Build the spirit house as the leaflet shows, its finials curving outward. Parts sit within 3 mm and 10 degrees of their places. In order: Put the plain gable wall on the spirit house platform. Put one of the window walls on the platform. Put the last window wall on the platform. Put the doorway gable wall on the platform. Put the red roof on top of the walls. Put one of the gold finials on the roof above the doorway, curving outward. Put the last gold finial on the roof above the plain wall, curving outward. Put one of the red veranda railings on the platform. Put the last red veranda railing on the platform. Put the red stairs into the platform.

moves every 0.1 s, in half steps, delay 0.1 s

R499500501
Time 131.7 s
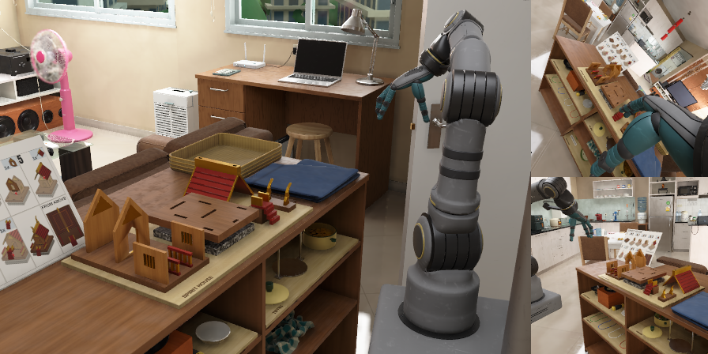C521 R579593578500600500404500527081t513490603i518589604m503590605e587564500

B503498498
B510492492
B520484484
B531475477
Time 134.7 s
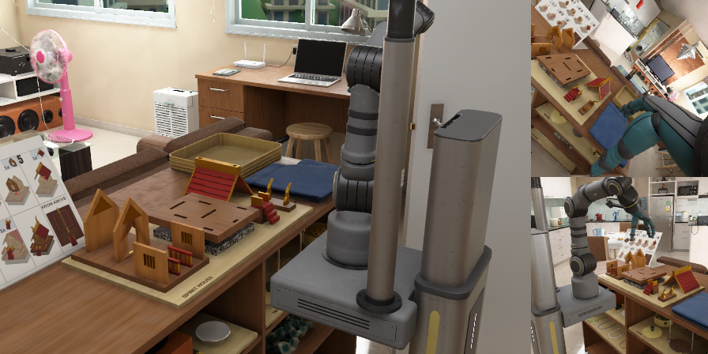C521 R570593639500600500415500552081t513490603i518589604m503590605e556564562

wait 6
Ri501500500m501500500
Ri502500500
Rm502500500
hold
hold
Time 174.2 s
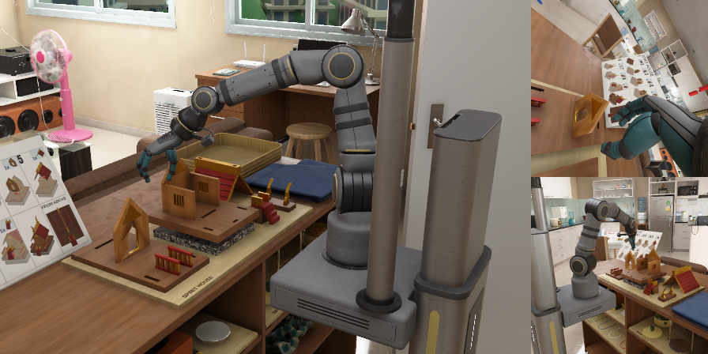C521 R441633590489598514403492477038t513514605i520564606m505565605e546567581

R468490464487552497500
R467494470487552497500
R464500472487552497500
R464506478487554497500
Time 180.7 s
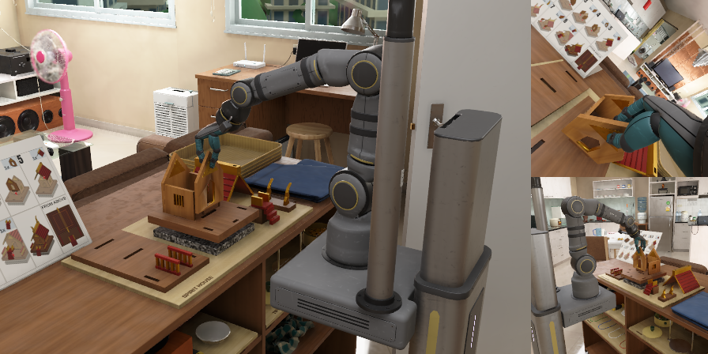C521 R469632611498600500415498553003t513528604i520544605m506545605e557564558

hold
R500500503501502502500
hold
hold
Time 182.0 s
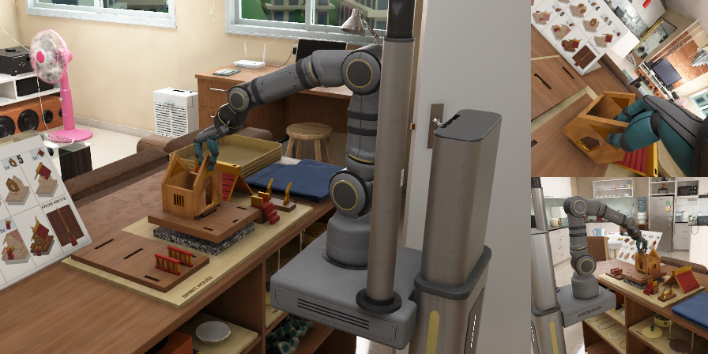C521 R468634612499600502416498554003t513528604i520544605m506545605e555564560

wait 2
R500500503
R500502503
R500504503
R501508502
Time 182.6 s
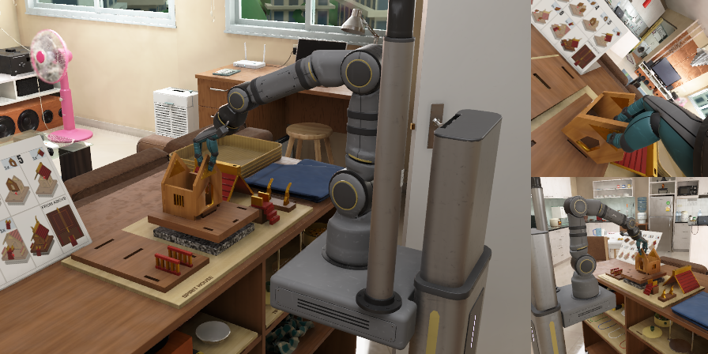C521 R468634613499600502416498555003t513528604i520544605m506545605e555564560

R501512502
R500514500
R498514501
R498516501
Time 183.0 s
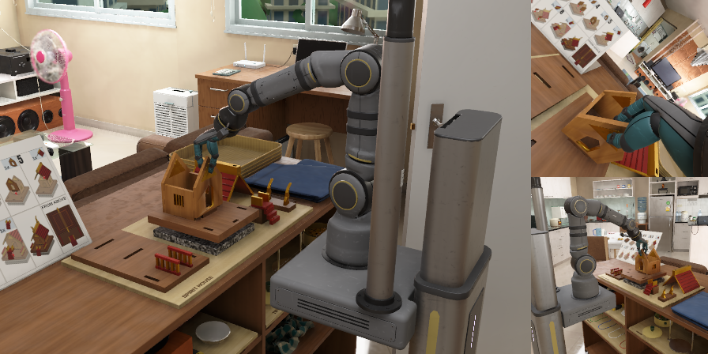C521 R468636613499600502416498555003t513528604i520544605m506545605e554564561

hold
R501510502
R501504502
hold
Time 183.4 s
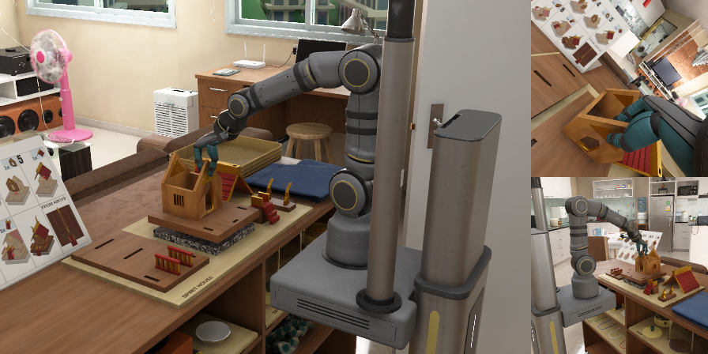C521 R467638613499600502416498555003t513529604i520544605m506545605e554564561

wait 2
R498502501t501506498i499497499m500497499
R498504501t500499500i500499500m500499500
R498502501i500501500m500501500
Rt500499500i500502500m500502500
R500498503t500499500i500503500m500503500
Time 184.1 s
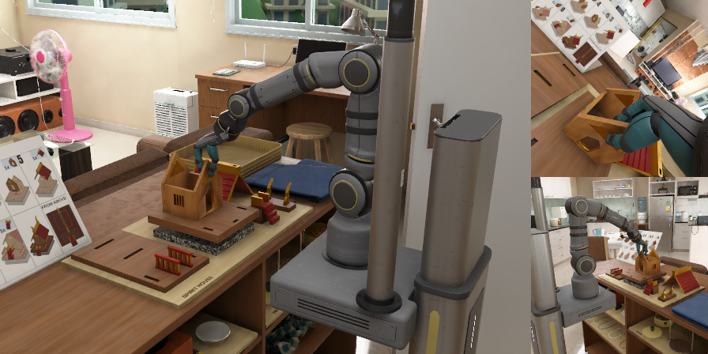C521 R468638613499600502416498555006t513527605i520545606m506545606e553564561

R500496503t500498500i500503500m500503500
R500494503t500492500i500511500m500511500
R500490500t500487500i500515500m500515500
R500468500t500483500i500519500m500518500
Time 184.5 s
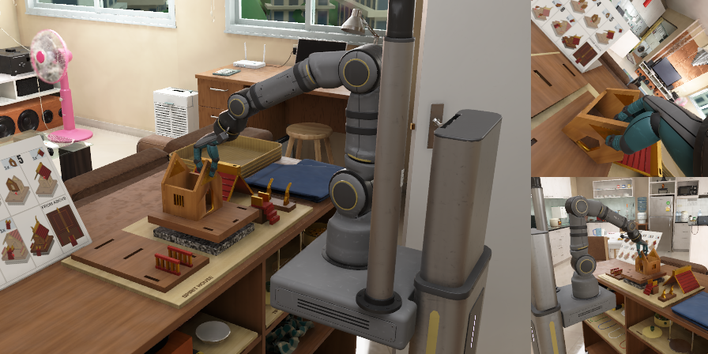C521 R468638613499600502416498555013t512524605i520549606m506550606e554564561

R500442503500498500500i500515500m500514500
R500420516503490500500t500494500
R501414530506480501500
R504438549511468501500
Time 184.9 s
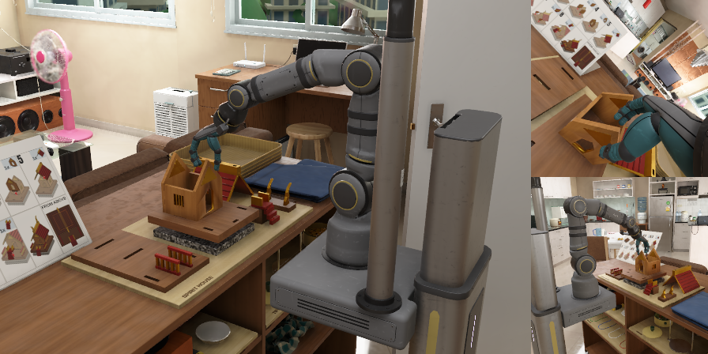C521 R468631613499600502416498554047t512509605i520568606m506568606e555564560

R505468563515458503500
R504494571517452504500
R504508577518450503500
R505514579518450503500
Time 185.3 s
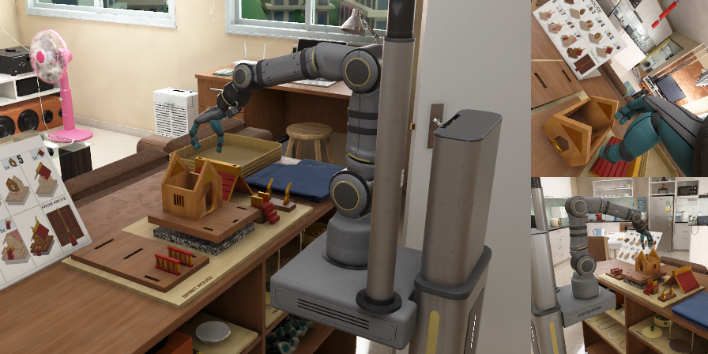C521 R468624621497600508407494536048t512509605i520570606m506569606e555564562

R505516579518450503500
R505516579519448505500
R507516577519448505500
R507516577519448505500
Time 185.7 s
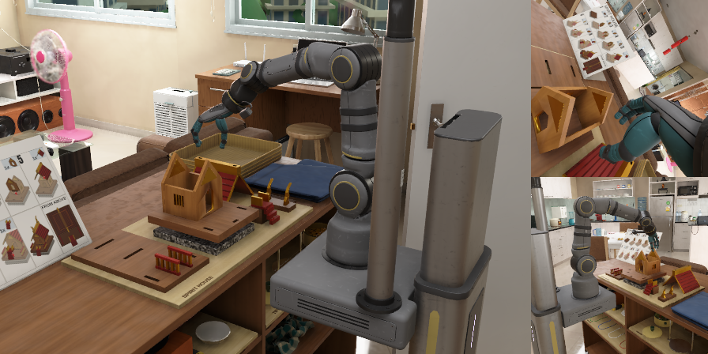C521 R469626633492598516401490510048t512509605i520570606m506569606e549564569

R507516577519448505500
R507516577518448503500
R507516577518448503500
R505518576518448503500
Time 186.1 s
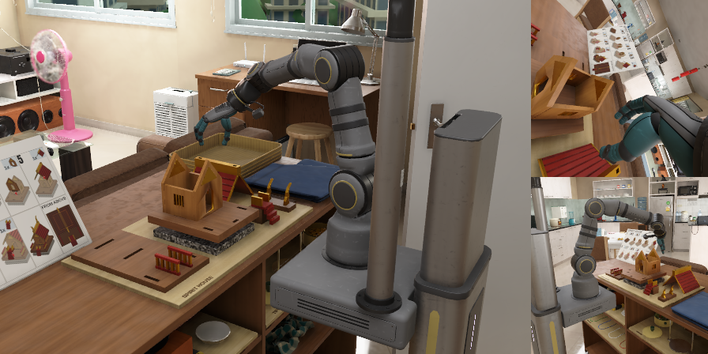C521 R470628645485596522402489481048t512509605i520570606m506569606e542567578

R507520575519450505500
R506526570519450505500
R505532566518450503500
R503540560518448503500
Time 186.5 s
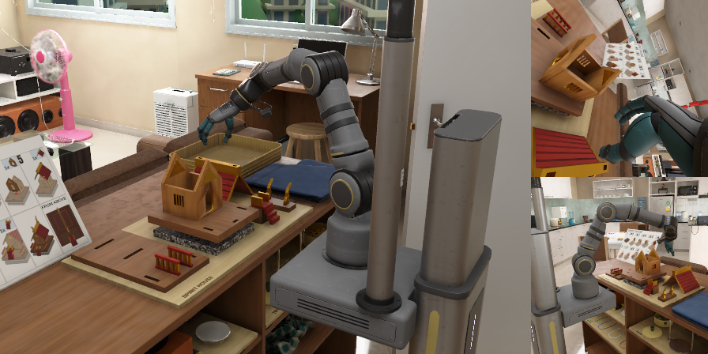C521 R470631657476594526412490454048t512509605i520570606m506569606e535573590

R502548556518448503500
R501556548518450503500
R500560544518450503500
R499560537515456503500
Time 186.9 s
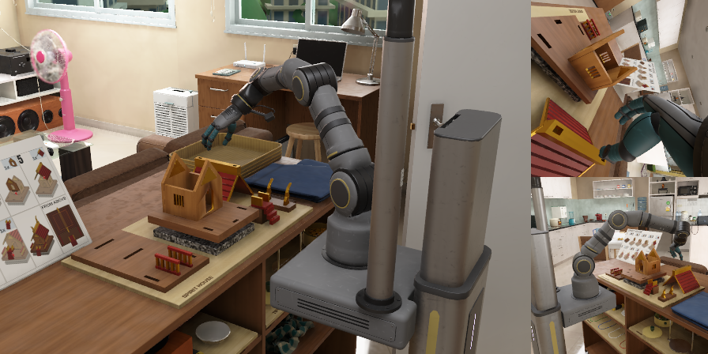C521 R470638666467590527428495431048t512509605i520570606m506569606e532582602

R499552530514460504500
R500536518510474502500
R500520510
hold
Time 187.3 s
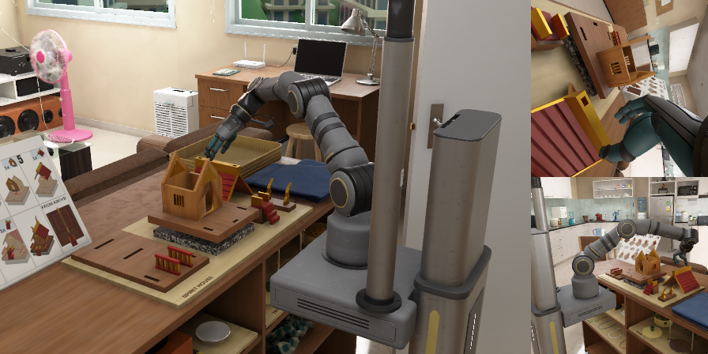C521 R470646671460588526445500416048t512509605i520570606m506569606e530592611

hold
hold
R500512500t500503500i500498500m499496500
R499526498t500506500i500496500m499494500
R500536497498502501500i500496500
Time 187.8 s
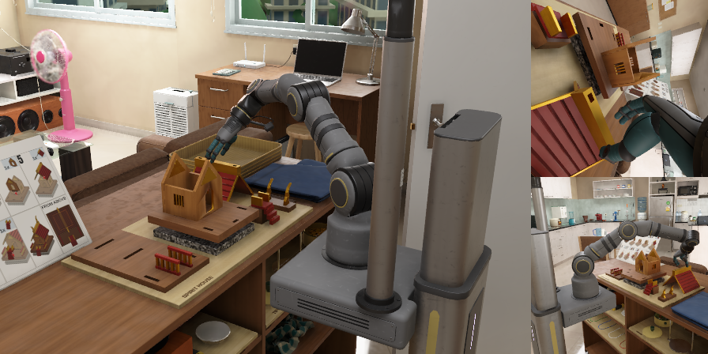C521 R470648671459587526447501415047t512509605i520569606m506569606e529593611

R500536497i500495500m500494500
R502526499t500504500i500495500m500494500
Rt500504500i500494500m500494500
R500506500t500504500i500494500m500494500
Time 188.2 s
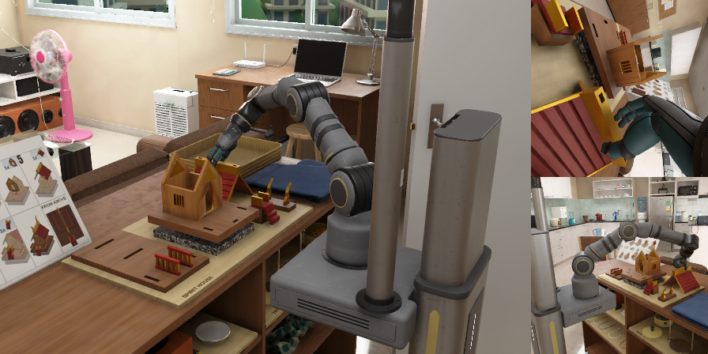C521 R470653671459587526446500416035t512515605i520564606m505561606e529593612

Rt500505500i500494500m500494500
Rt500505500i500494500m500494500
Rt500505500i500494500m500494500
Rt500506500i500494500m500494500
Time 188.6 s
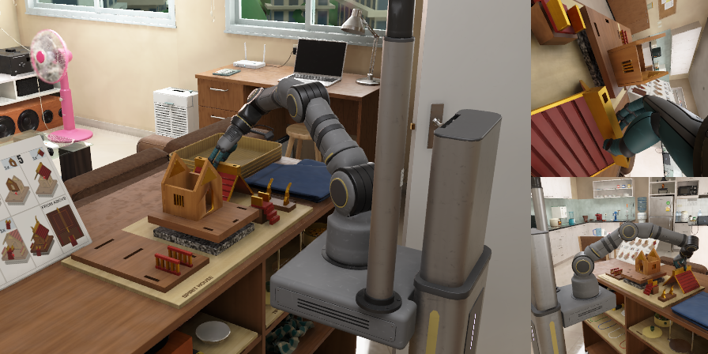C521 R470654671459587526446500416023t513520605i520557606m505554606e529594612

Rt500505499i500494499m500496499
Rt500501500i500494500m500499499
hold
Rt501508498i500497499m500495498
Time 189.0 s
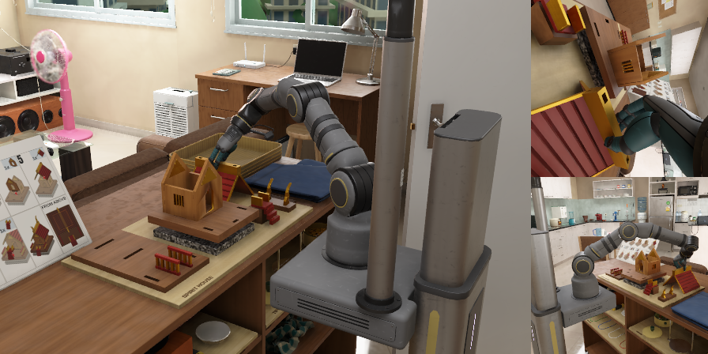C521 R470654671459587526446500416015t513523605i520551606m505551606e529594612

Rt501515496i499495498m500492497
Rt502520494i498493497m500491497
hold
Rm499491496
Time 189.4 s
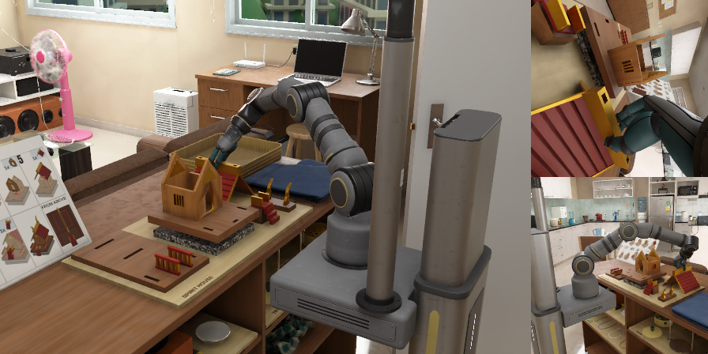C521 R470654671459587526446500416013t513524605i520550606m506550606e529594612

Ri499492497
hold
hold
Rt502518494
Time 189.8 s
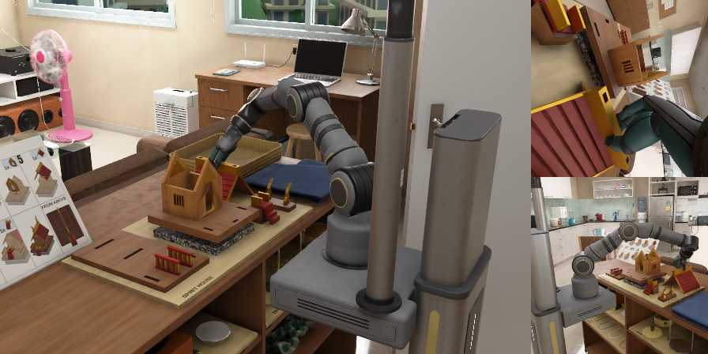C521 R470654671459587526446500416013t513524605i520550606m505549606e529594612

hold
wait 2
Rt501518494m500492497
hold
hold
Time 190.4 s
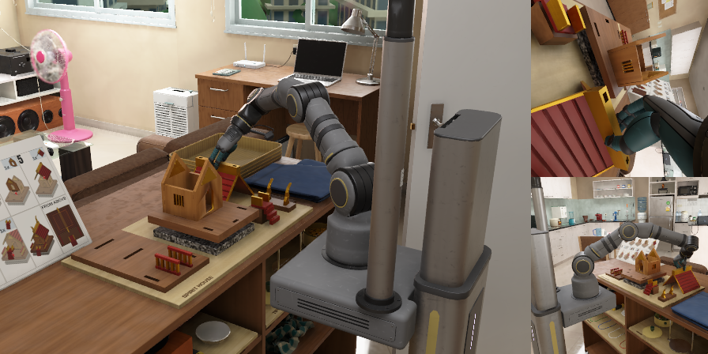C521 R470654671459587526446500416013t513524605i520550606m505550606e529594612

hold
hold
R503472497
R506442495
R511400491
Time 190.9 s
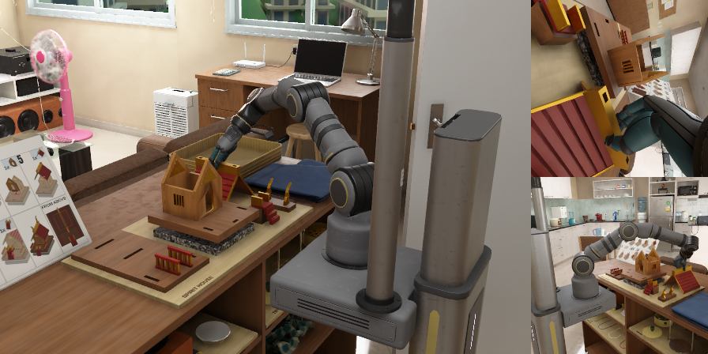C521 R470653671459587526446500416013t513525605i520550606m506550606e529593612

R513372487
R512356480
R510350474
R509350470
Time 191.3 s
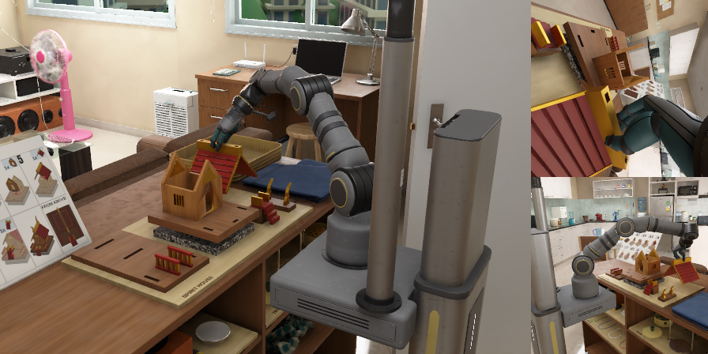C521 R472636669459587526446500416013t513525605i520550606m506550606e532588608

R508350465
R507352461
R501356450
R491374430
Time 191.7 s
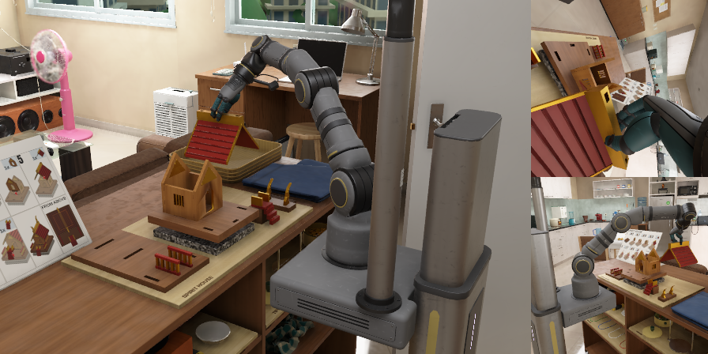C521 R473613664459587526446500416013t513525605i520550606m506550606e534583605

R479396406
R467432382
R460462367
R455490361
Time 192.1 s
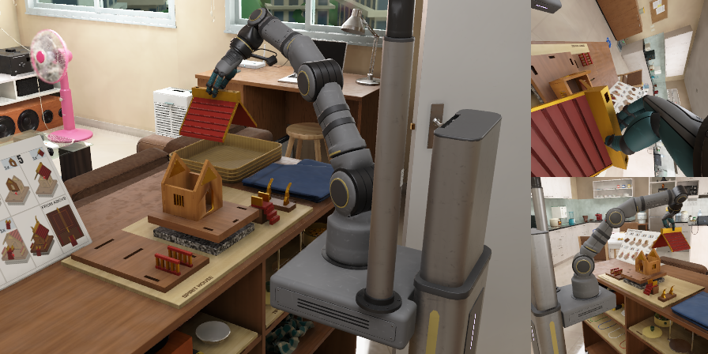C521 R471596652459587526446500416013t513525605i520550606m506550606e535576596

R454508362
R458532379
R464554403
R474572434
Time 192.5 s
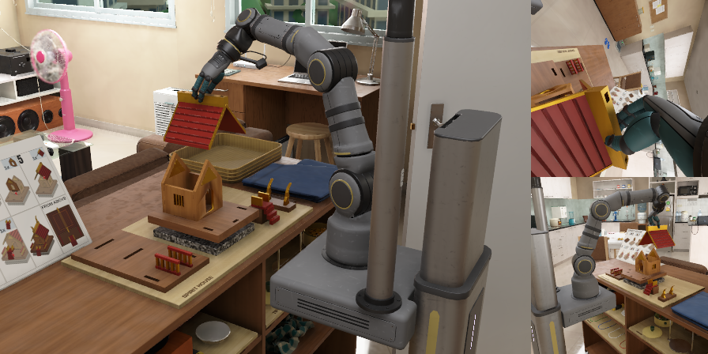C521 R463596631459587526446500416013t513525605i520550606m506550606e540568580

R479582455
R483586470
R487588477
R489580480
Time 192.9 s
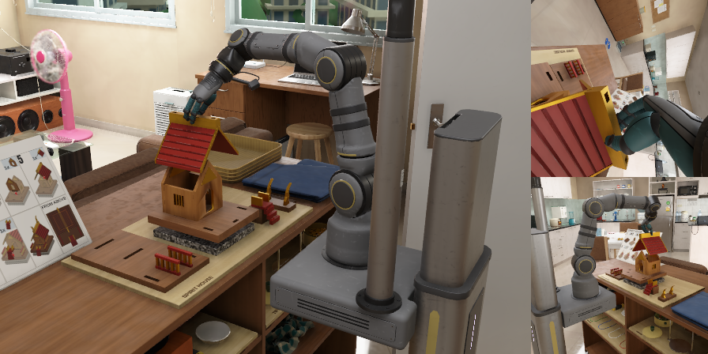C521 R459608621459587526446500416013t513525605i520550606m506550606e543566575

R492570484
R494546489
hold
hold
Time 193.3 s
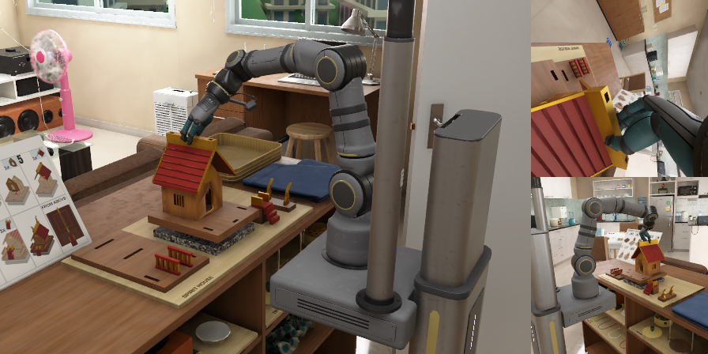C521 R458619619459587526446500416013t513525605i520550606m506550606e543566575

R500502500
hold
hold
R500508503500496503500
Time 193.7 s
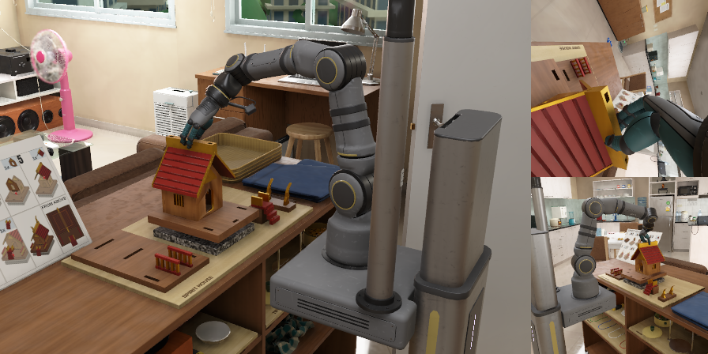C521 R458621618459587526446500416013t513525605i520550606m506550606e543566575

R498516501499494508500
R500516503499494508500
hold
hold
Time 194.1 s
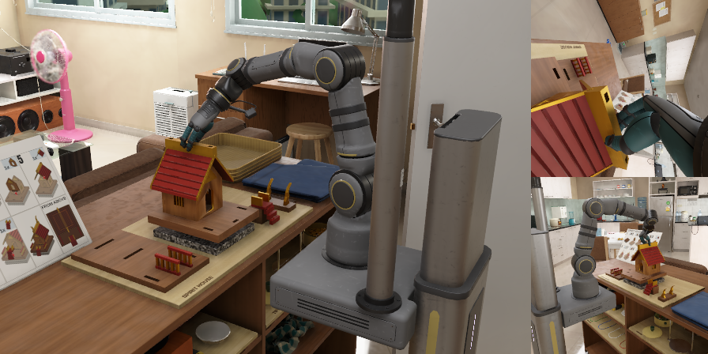C521 R457622618455586525448498414013t513525605i520550606m506550606e542566575

R500500500
hold
hold
hold
hold
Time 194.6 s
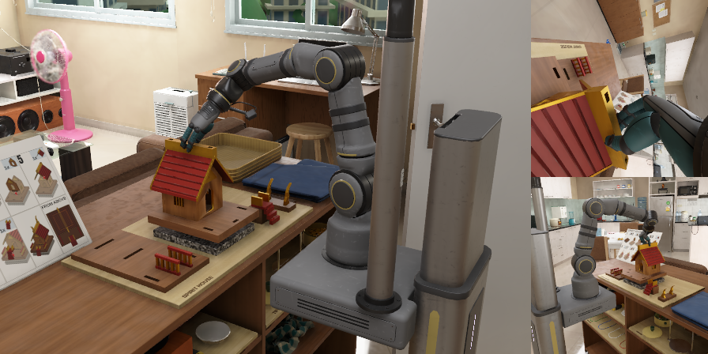C521 R457623618455586524449497414013t513525605i520550606m506550606e542566575

R500502500500498500500
R500504500
R500506500501498502500
R500508500
R500508500
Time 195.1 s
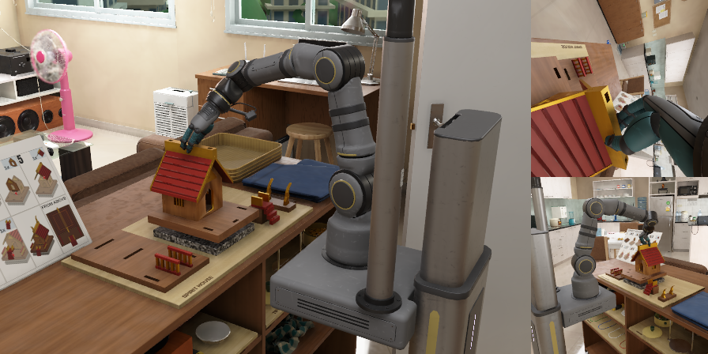C521 R457624618454586524450498414013t513525605i520550606m506550606e542566576

R501506502
R501504502
hold
R500502500
hold
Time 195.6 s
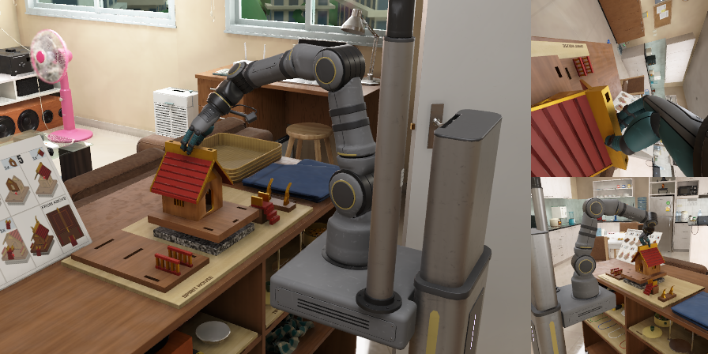C521 R457624618454585525450498414013t513525605i520550606m506550606e542566576

hold
R500504500t501509498i499496499m500496499
Rt501500500i500500501m500499500
Rt500499500i500501500m500501500
R498502501t500499500i500502500m500502500
R498498501t500498499i500502499m500503499
Rt500498500i500503500m500503500
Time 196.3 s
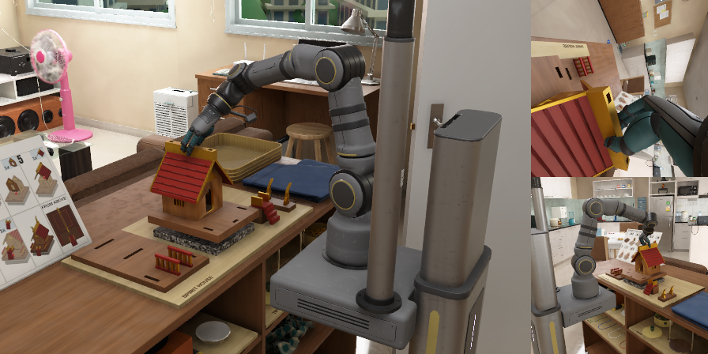C521 R457625618454585525450498414016t513522605i520552606m506551607e542566575

R500494500t500492499i500509499m500510499
R500490500t500488500i500514500m500514499
R501474502t500487500i500515500m500515499
R500456503t500493500i500510500
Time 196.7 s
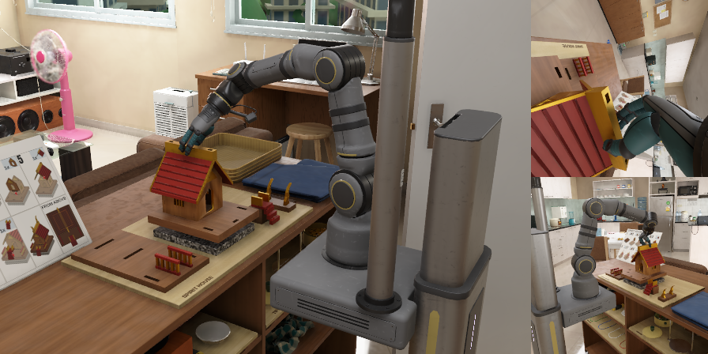C521 R457624618454585525450498414031t513516604i520560605m506560606e542566575

R500444503
R500444503
R500458500
hold
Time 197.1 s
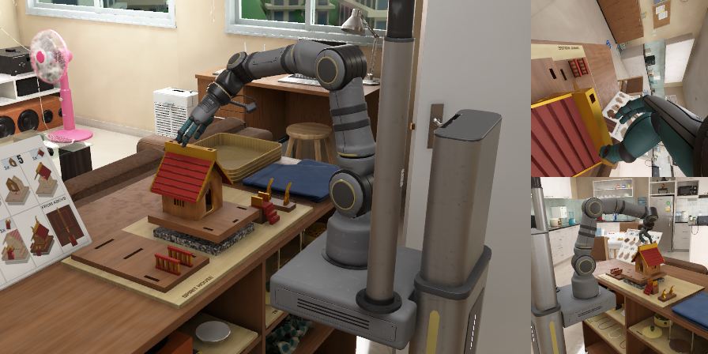C521 R457617618454585525450498414048t512509604i520569605m506570605e543566575

hold
hold
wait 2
Rt500498501i499503501m499495499
Rt500492501i497509501m498482491
